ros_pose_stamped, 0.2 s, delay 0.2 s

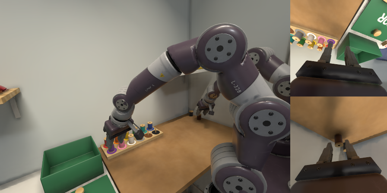R 477 -291 862, 50 -26 -83, 46 89 0, 41. L 413 374 942, 46 9 -88, -18 98 1, 41. Base. Camera -58 519 1246, 81 -52 -25, -55 -83 -7
right_pose: {position: {x: 0.4773, y: -0.2915, z: 0.8617}, orientation: {x: 0.225, y: 0.929, z: -0.071, w: 0.284}}
right_gripper: {position: 0.0413}
left_pose: {position: {x: 0.4132, y: 0.3736, z: 0.9424}, orientation: {x: -0.088, y: 0.967, z: 0.025, w: 0.239}}
left_gripper: {position: 0.0413}
base: {forward: 0.0000, left: 0.0000, turn_left: 0.000}

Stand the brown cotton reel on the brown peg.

right_pose: {position: {x: 0.4808, y: -0.2936, z: 0.8573}, orientation: {x: 0.225, y: 0.929, z: -0.072, w: 0.285}}
left_pose: {position: {x: 0.4132, y: 0.3738, z: 0.9424}, orientation: {x: -0.088, y: 0.967, z: 0.025, w: 0.239}}
